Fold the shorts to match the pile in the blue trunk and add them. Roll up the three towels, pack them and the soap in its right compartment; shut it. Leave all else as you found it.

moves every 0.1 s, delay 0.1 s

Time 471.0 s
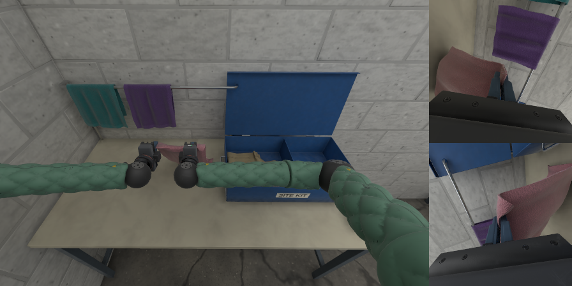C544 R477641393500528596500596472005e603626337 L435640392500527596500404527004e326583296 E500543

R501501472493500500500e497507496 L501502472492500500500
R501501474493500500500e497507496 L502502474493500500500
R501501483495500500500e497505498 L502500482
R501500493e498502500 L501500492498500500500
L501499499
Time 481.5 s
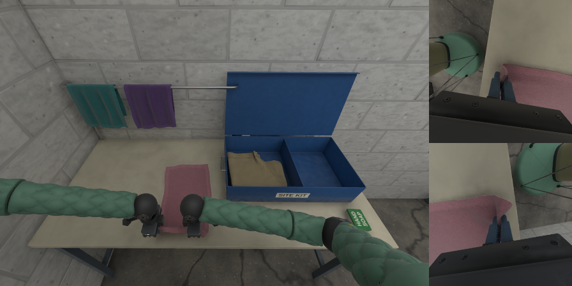C544 R481706325500600500500500400004e605660303 L439706326500600500500500600004e331592300 E500543

hold
R501502500494500500500 L501502499494500500500
R501505500488500500500 L501506499488500500500
R501507501485500500500e493500504 L501508500485500500500
R501507500485500500500e492500504 L501507500485500500500
R501506500485500500500 L501507499485500500500
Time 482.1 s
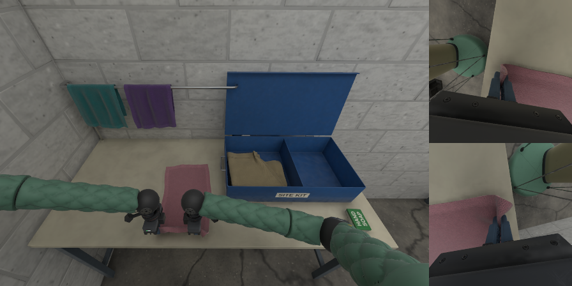C544 R481708326500599487500487401004e603660304 L439708326500599487500513599004e333593304 E500543

R501506499485500500500 L500506499485500500500
R501505501485500500500 L500505500484500500500
R501504503484501501500 L501503503484500500500
R501503504484501500500 L501502505484500501500e517505519
R501502505484500500500e488495513 L501502505484500501500e519507519
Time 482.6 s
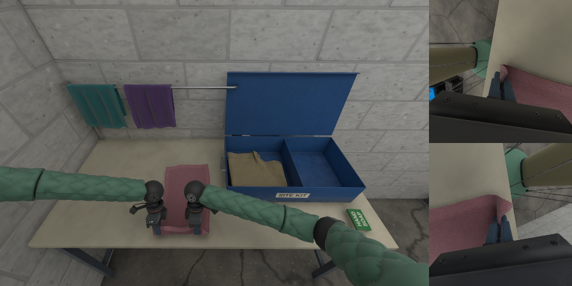C544 R481712327500592460500460408004e599662304 L439712326500592460500540592004e339595310 E500543

R500502505484499500500e489488522 L501503505483500500500e519509517
R501502505485500500510e491485523 L501502504485500500510
R501500503490500500505e493490516 L501500503491500500505
R501498502496500500512 L501497502496500500512
R501496501 L500497500
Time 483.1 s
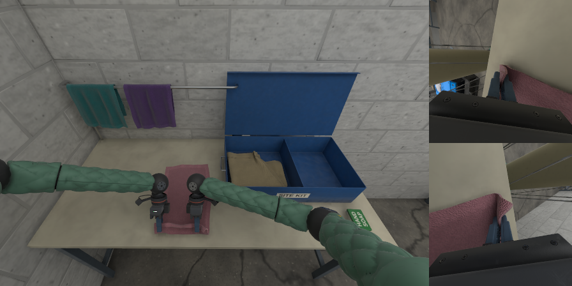C544 R481714329500579438500438421009e596657310 L439714329500579439500561579012e346598316 E500543

R501497501501500500514 L500497500500500500516
R501497501 L500497501
R501497502 L501496503
R501493507 L501493508501500501500
R501488513501500500504 L501489512502500501503
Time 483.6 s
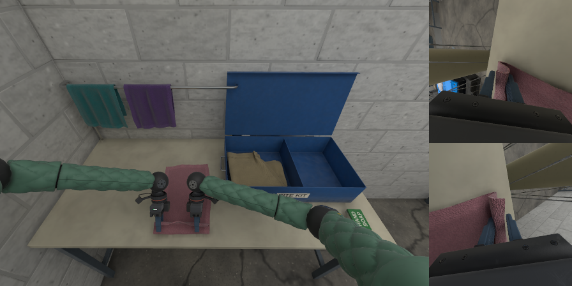C544 R481713330500579439500439421025e595657312 L439713330501579438500562579025e346598317 E500543

R500486515 L501485515
R500486514502500500500e497486517 L501485514502500500500
R501485514e498485518 L501485514
R502484514503500500506e499487515 L500485514502500500507
R503484509506500501500 L499484509506500500500
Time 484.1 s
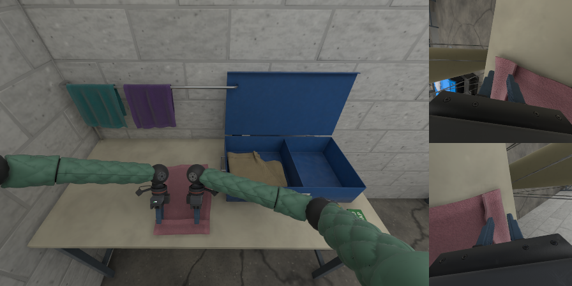C544 R481706338500580440500440420029e595651317 L439706337500580440499560580028e346594318 E500543

R505483503510500501505 L497483503510500500505
R506482500513500500500 L496482499513501500500
R506483500513500500505 L496482500513500500505
R505482500513500500500 L496482500513500500500e489485492
R506483501512500500505 L496483501512500500505
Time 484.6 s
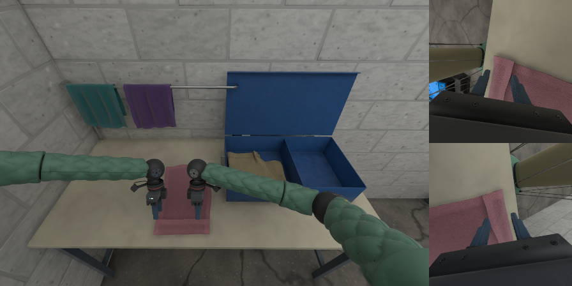C544 R482698340500589455500455411045e601647320 L437698340500589455500545589045e339587313 E500543

R505483501512500500500 L497482502512500500500
R506484502512500500500 L497483501512500500500
R504488500508500500500 L499488500508500500500
L500494499
hold
